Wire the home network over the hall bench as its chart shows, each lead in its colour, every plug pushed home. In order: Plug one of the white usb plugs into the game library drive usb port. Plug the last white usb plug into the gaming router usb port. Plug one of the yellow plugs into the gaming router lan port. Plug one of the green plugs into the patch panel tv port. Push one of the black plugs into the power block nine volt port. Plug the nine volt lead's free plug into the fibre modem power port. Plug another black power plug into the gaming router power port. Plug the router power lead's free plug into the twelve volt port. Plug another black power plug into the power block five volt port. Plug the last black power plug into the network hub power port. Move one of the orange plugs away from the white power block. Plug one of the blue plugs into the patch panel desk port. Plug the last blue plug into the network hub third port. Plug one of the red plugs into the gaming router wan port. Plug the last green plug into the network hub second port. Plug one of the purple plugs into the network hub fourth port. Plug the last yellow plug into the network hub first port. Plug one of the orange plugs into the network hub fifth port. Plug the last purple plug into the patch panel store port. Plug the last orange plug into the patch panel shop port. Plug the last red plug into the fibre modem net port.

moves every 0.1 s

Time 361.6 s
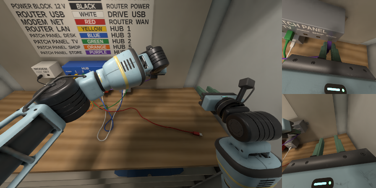C540 R568565342499520598600500501034e579621252 L514571383500568573600500501014e450546303 E500540

L501499508
L501499509
L501499510
L501499512
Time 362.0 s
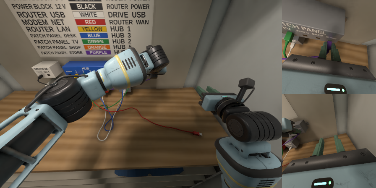C540 R568564342499520598600500501034e579621253 L514571384499569573600500501014e452546303 E500540

L501499514
L501501501501500500500
hold
L501500498
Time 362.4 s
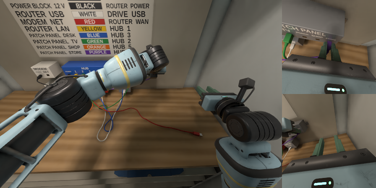C540 R568565342499520598600500501034e579621251 L514571384499568574600501501014e451546302 E500540

hold
hold
hold
L502499499501500499512
